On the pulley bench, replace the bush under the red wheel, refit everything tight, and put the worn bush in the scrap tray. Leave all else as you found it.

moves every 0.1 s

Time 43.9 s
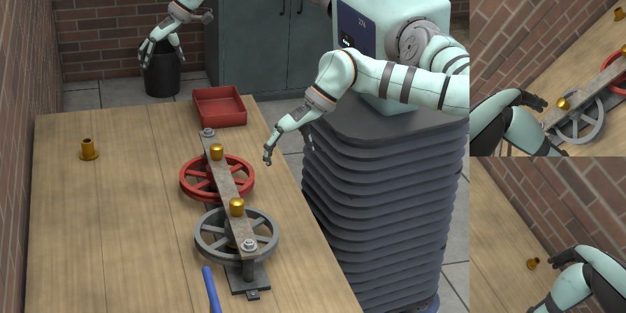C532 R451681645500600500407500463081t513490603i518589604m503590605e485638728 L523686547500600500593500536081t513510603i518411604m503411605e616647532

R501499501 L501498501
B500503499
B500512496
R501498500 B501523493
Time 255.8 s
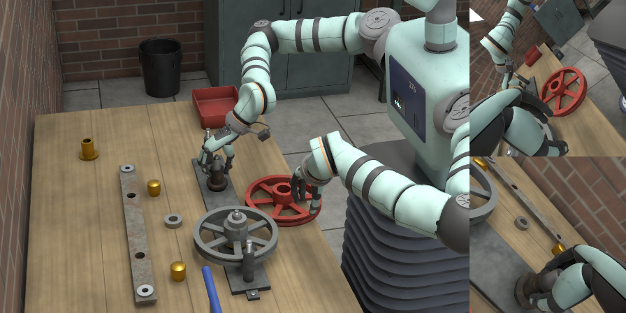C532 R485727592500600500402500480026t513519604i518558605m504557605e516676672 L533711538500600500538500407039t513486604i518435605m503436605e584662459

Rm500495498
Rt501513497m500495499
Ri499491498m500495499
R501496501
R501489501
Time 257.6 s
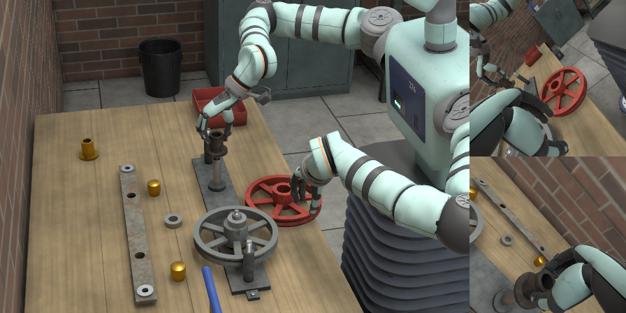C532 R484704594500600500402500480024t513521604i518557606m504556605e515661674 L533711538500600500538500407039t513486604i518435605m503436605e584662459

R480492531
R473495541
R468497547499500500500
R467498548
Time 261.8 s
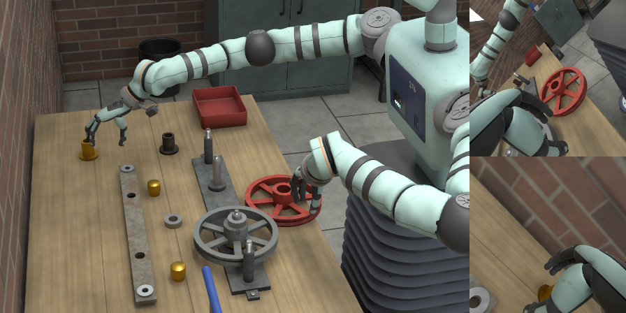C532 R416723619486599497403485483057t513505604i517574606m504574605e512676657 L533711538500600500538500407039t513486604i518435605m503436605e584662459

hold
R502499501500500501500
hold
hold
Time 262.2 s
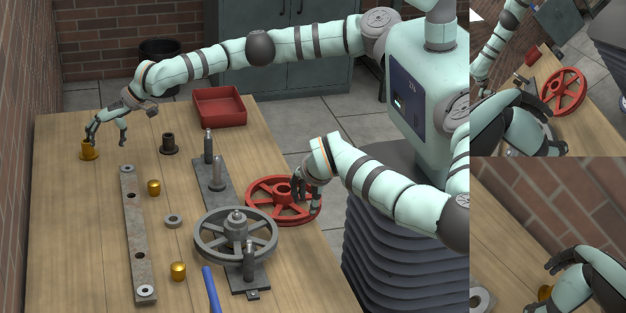C532 R416723619485599497403485483057t513505604i517574606m504574605e512676657 L533711538500600500538500407039t513486604i518435605m503436605e584662459

B503497500
B511487500
B520475501
B526468501
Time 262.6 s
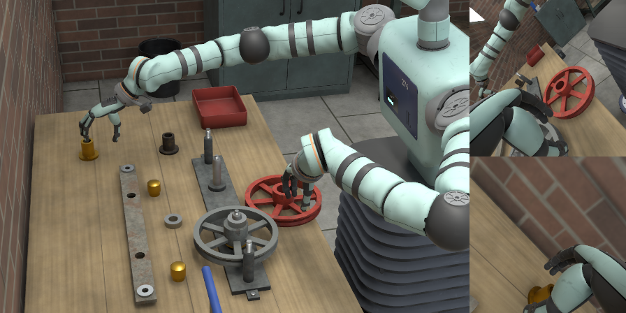C532 R412722622484599497403484482057t513505604i517574606m504574605e507676661 L528711541499600500538501407039t513486604i518435605m503436605e579662463

B526468500
B520476500
R505493497 B510488500
hold
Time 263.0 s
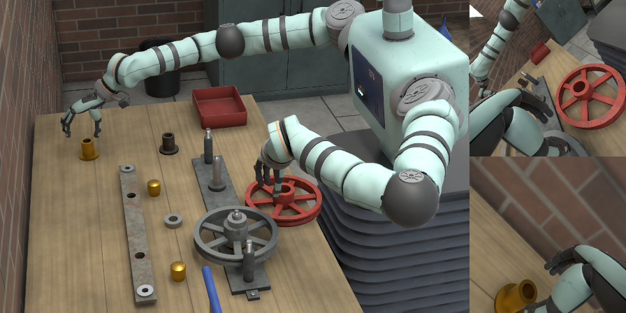C532 R399724633486599496403485483057t513505604i517574606m504574605e496676670 L515711553500600499538499407039t513486604i518435605m503435605e569662472

hold
hold
hold
hold
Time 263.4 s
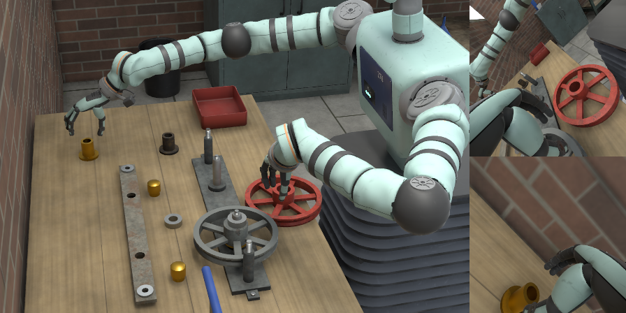C532 R401723631485599497403485483057t513505604i517574606m504574605e497676669 L517711551500600500538500407039t513486604i518435605m503436605e569662471

hold
L502498501500500500500
hold
hold
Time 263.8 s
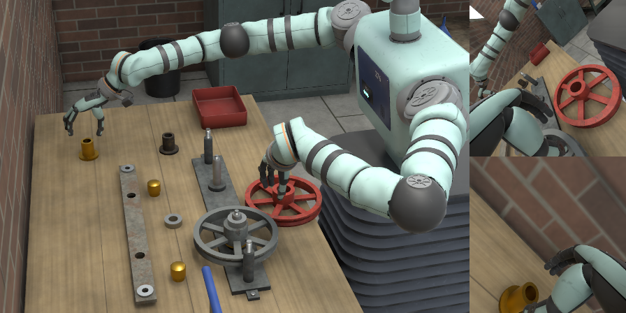C532 R401723631485599497403484482057t513505604i517574606m504574605e496676670 L517711551500600500538500407039t513486604i518435605m503435605e569662472

R503506501t500503500m500498500
R503515501t500506500i500497500m500495500
R503518501
R503516501t500505500i500497500m500495500
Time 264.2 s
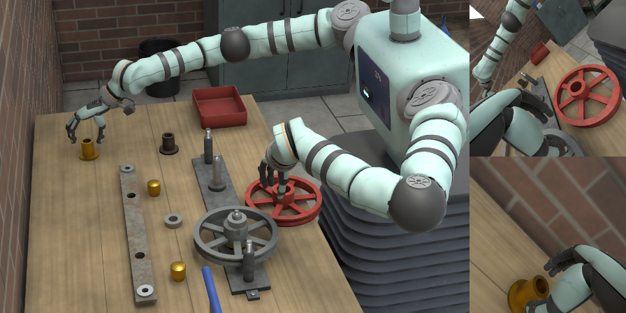C532 R401730632485599497403485482049t513510604i517572606m504570605e497679669 L517711551500600500538500407039t513486604i518435605m503436605e569662472

R503512501t500505500i500497500m500495500
R502507500i500496500m500495500
R502502500t500504500m500495500
Rt500504500i500496500m500495500
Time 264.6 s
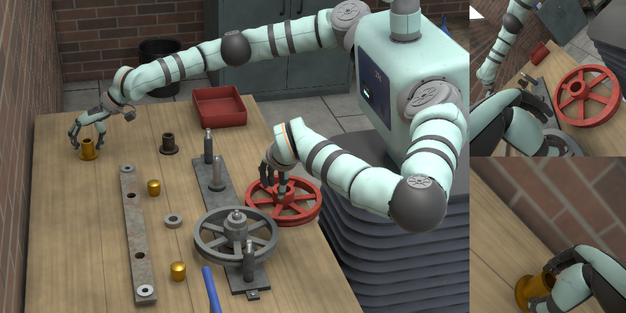C532 R401733632485599497403485483040t513514604i517568606m504564605e497681668 L517711551500600500538500407039t513486604i518435605m503436605e569662472

Ri500495500m500495500
Rt500504500i500495500m500495500
Rt500504500i500494500m500495500
Rt500504500i500494500m500495500
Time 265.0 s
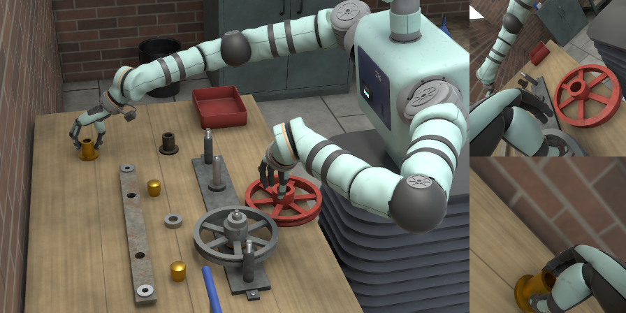C532 R401733632485599497403485483030t513518605i517562606m504558605e497681668 L517711551500600500538500407039t513486604i518435605m503436605e569662472

Rt500504500i500493500m500495500
Rt500499500i500493500m500499500
Rt500501500i500498500m500499500
Rt500508498i500495498m500497498
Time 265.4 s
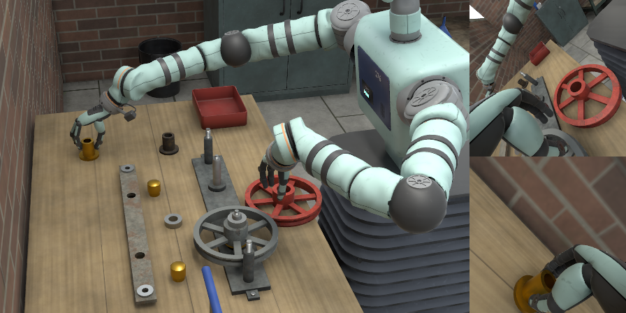C532 R401733632485599497403485483028t513517605i517557606m504557606e497681668 L517711551500600500538500407039t513486604i518435605m503435605e569662472

Rt501517496i500492497m500495498
Rt501515496
Rt501514497i500491498m500495499
R502497500
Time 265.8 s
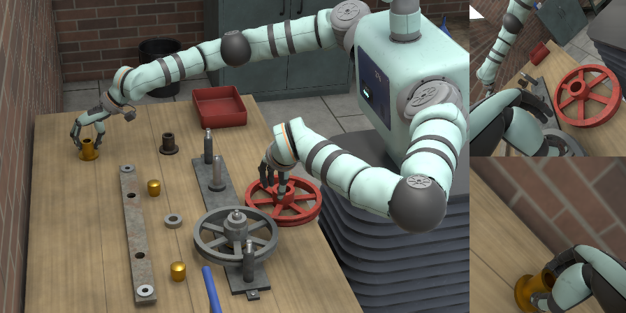C532 R401733632485599497403485483025t513520604i518557605m503556605e497681668 L517711551500600500538500407039t513486604i518435605m503435605e569662472

R502493500
R502487500m500495498
R502481501t501515496
R503474500
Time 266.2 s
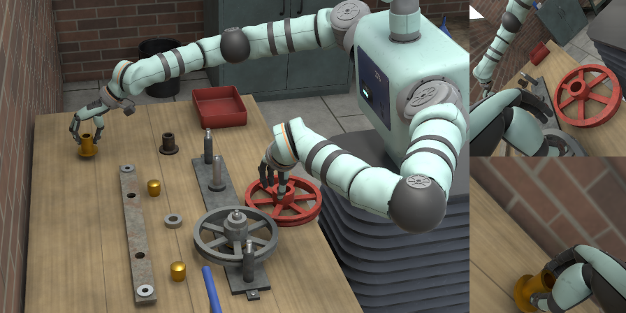C532 R401728632485599497403485483024t513520604i518557605m503556605e497679669 L517711551500600500538500407039t513486604i518435605m503436605e569662472

R505460500t502517496i499490497m500495498
R509448498t502518495i499488497m501494498
R520445492t502519495i499488496e500476520
R532450486500499500500
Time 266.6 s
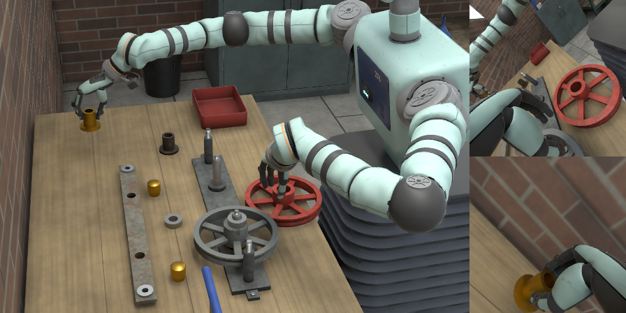C532 R407707629484599497403484482024t513520604i518557605m504555605e497671677 L517711551500600500538500407039t513486604i518435605m503436605e569662472

R545465481m500494498
R554482477
R558493474
R559497473500499499500
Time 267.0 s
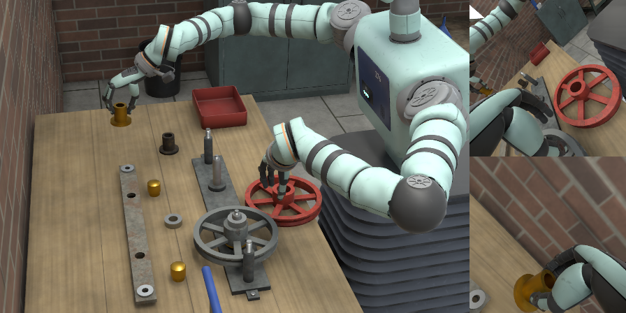C532 R429701619484599497403483482024t513520604i518557605m503555605e500667687 L517711551500600500538500407039t513486604i518435605m503436605e569662472

R560498474
R560499473
R560499473500499499500
R559498473e495495488
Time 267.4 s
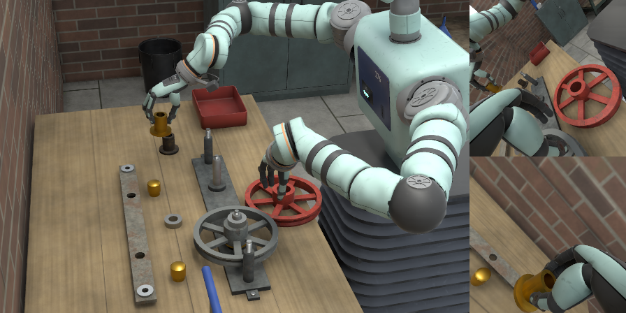C532 R455701607484599497403483480024t513520604i518557605m503555605e500667687 L517711551500600500538500407039t513486604i518435605m503436605e569662472

R559498473
R559499474500499499500
R555501476
R547503479
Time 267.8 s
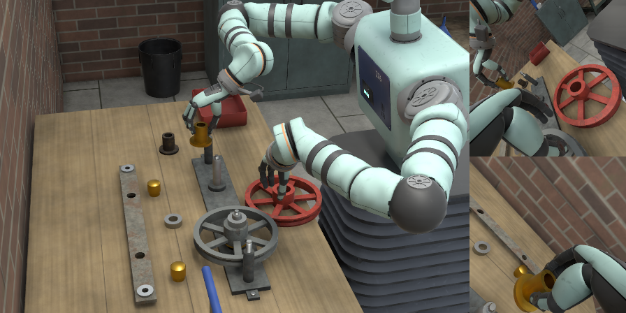C532 R479701596484599496404483480024t513520604i518557605m503555605e497665678 L517711551500600500538500407039t513486604i518435605m503435605e569662472

R534506485
R521508491
R510505497
hold
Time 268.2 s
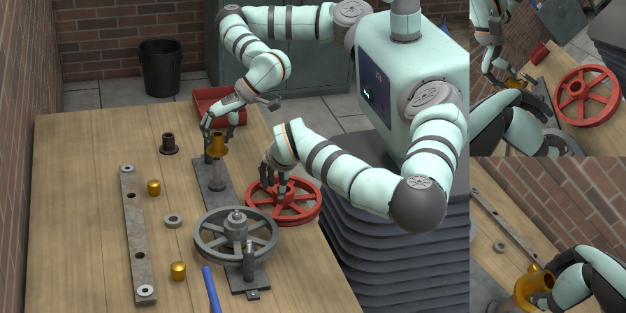C532 R486705592484599496403484480024t513520604i518557605m503555605e495665671 L517711551500600500538500407039t513486604i518435605m503436605e569662472

hold
R501498501
R501499501500500499500
R500504500501500497500
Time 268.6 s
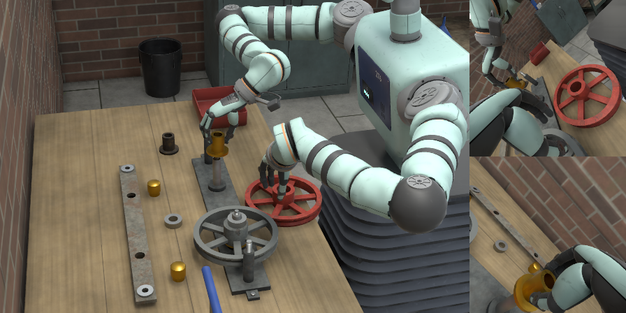C532 R486705593486599497403485480024t513520604i518557605m503555605e495665671 L517711551500600500538500407039t513486604i518435605m503436605e569662472

R499509499502500496500
R500509500
R501506501t500519494
R501505501
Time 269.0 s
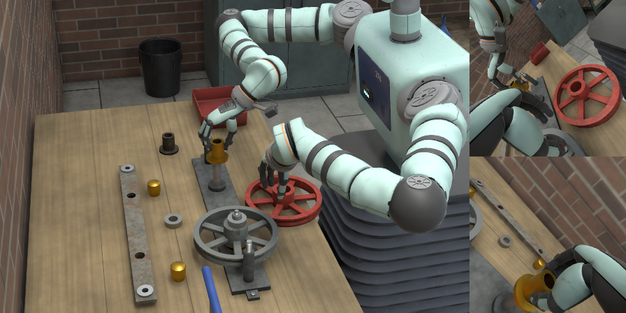C532 R485710592489599498403489479024t513520604i518557605m503555605e495668671 L517711551500600500538500407039t513486604i518435605m503436605e569662472

R501506501
R501511501
R501516501
R502521501
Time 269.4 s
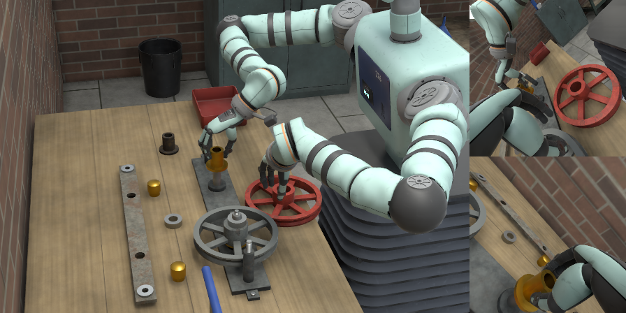C532 R485716592489599498403489479024t512520604i518557605m503555605e496672671 L517711551500600500538500407039t513486604i518435605m503436605e569662472

R502523501
R501521500
R501518501
R502512501
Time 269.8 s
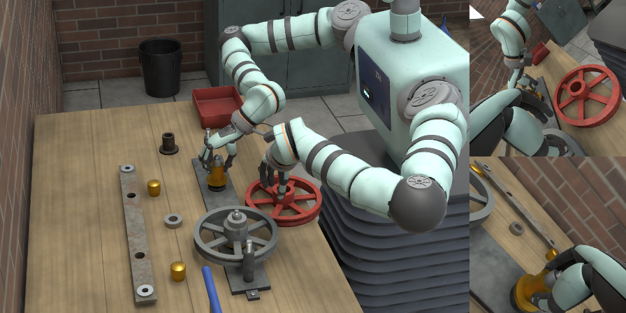C532 R485726592489599498403489479024t512520604i518557605m503556605e497679671 L517711551500600500538500407039t513486604i518435605m503436605e569662472

R502508500
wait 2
R501499501
Rt503518495
Rt502514497i500491498m501495499
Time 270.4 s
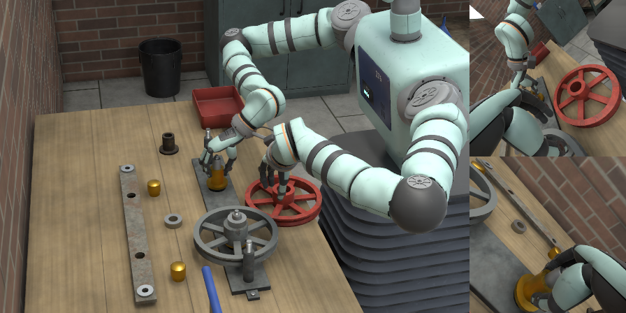C532 R485728592489599498403489479024t512520604i518557605m503556605e498681671 L517711551500600500538500407039t513486604i518435605m503436605e569662472

R501499501500499500500t501505499i500497499m500498499
Rt500499500i500501500m500501500
Ri500501500m500501500
Rt499498500i500502500m500502500
Rt499498500i500502500m500502500
R501498500t500494500i500506500m500507500
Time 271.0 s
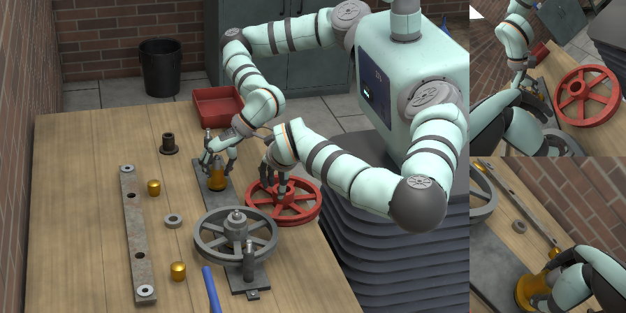C532 R485728592489599498403489478028t512518604i518560605m503558605e498681671 L517711551500600500538500407039t513486604i518435605m503436605e569662472

R501492500t500491500i500509500m500511500
R501484501500501500500t501493500
R501478501
R501473501m500502500
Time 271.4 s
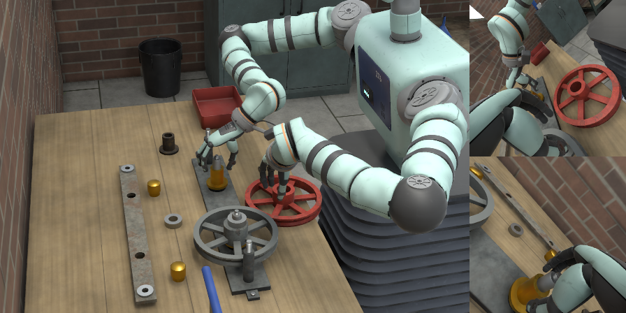C532 R485722592489599498403489479046t512510604i518568605m503568605e497677671 L517711551500600500538500407039t513486604i518435605m503436605e569662472

R501472501
R502473502500497500500
R509479510502481499500
R516486519504464498500
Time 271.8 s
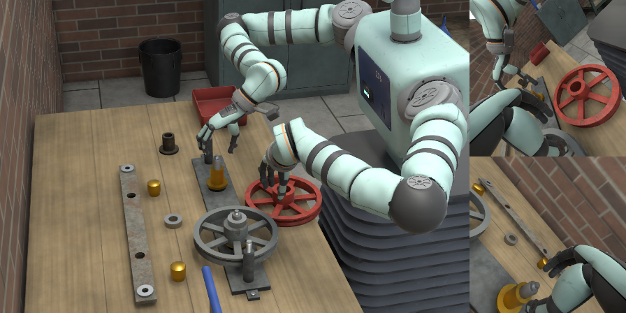C532 R487712594490599498406490468047t512510604i518569605m503569605e497671676 L517711551500600500538500407039t513486604i518435605m503436605e569662472

R519492525504454497500
R520496526504449497500
R520498524504448497500
R519500522503449497500
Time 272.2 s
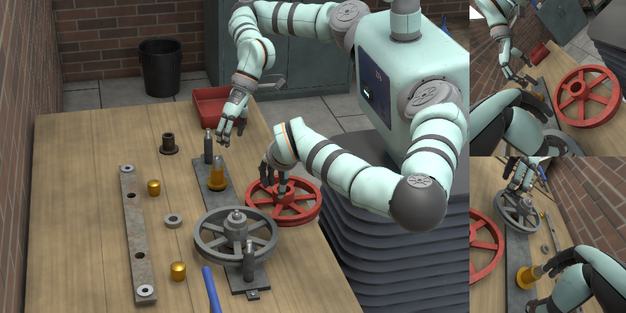C532 R496710604495600500452497412047t513510604i518569605m503569605e506669699 L517711551500600500538500407039t513486604i518435605m503436605e569662472

R518502521502452496500
R516504520501457496500
R512506514500468497500
R507507508500479498500
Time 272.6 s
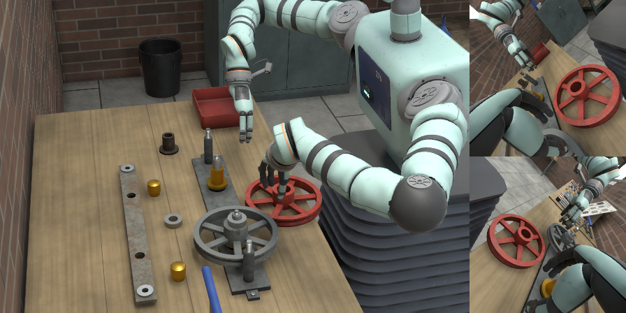C532 R502712612499600500511500401047t512510604i518569605m503569605e512668706 L517711551500600500538500407039t513486604i518435605m503435605e569662472

R504505504500489499500
hold
hold
hold
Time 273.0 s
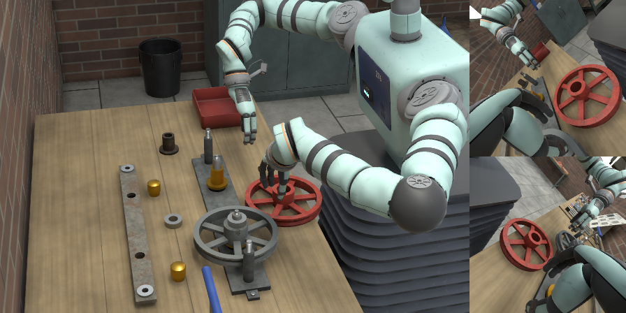C532 R503713613500600500521500402047t513510604i518569605m503569605e512669706 L517711551500600500538500407039t513486604i518435605m503436605e569662472

B497503500
B489513500
B479524501
B473531501
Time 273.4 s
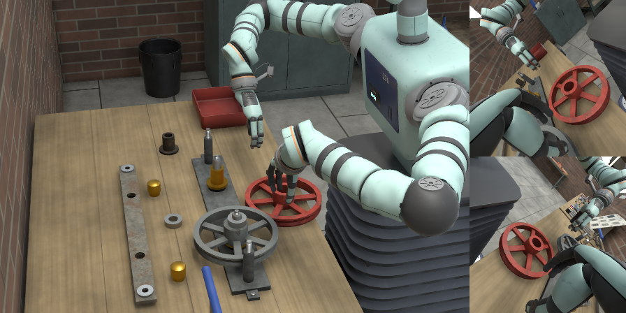C532 R509714608500600499521499402047t512510604i518569605m503569605e517669702 L523711546500600499538499407039t513486604i518435605m503435605e575662467

B472531501
B479524500
B490511500
hold
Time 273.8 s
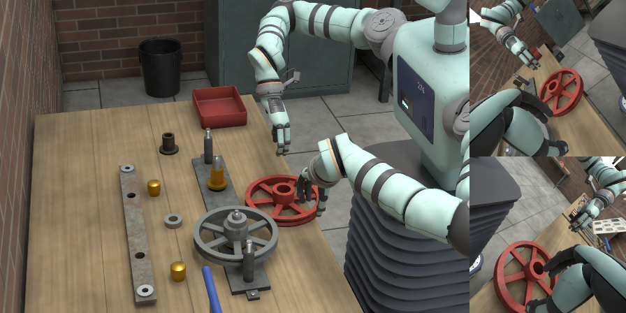C532 R521713599499600500521501402047t513510604i518569605m503569605e528669694 L535711537499600500538501408039t513486604i518435605m503436605e585662459

hold
hold
hold
hold
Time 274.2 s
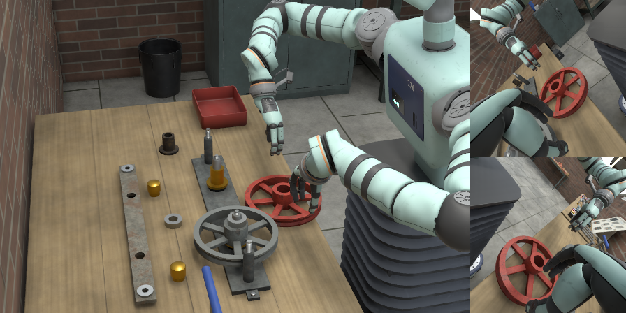C532 R519714601500600500521500402047t513510604i518569605m503569605e528669694 L533711539500600500538500407039t513486604i518435605m503436605e585662460

hold
hold
hold
hold
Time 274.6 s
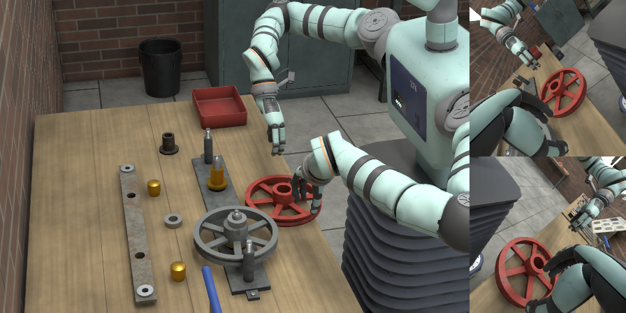C532 R519714601500600500521500402047t512510604i518569605m503569605e528669694 L533711539500600500538500407039t513486604i518435605m503436605e585662460

Rt500503500i500498500m500497500 L500505508500501500500
R502499500500499500500m500499500 L498512515500503500500
R502507500t501510499i500494499m500497499 L495520525500507500500
R501517500500501500500t500501500i500499500m500499500 L492527533500509500500
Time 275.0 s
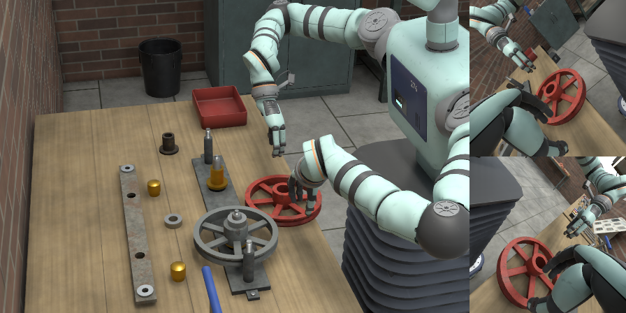C532 R520716601500600500522500402039t513515604i518565605m503567605e528670694 L531718547500600500531500405039t513486604i518435605m503435605e578668463

R500525501t500507500i500495500m500496500 L491528534500509500500
R500529501t500498500i500500501m500498500 L493523530500508501500
R502524500t500499500 L496516522500505501500
R502515500i500501500 L499510514500503501500
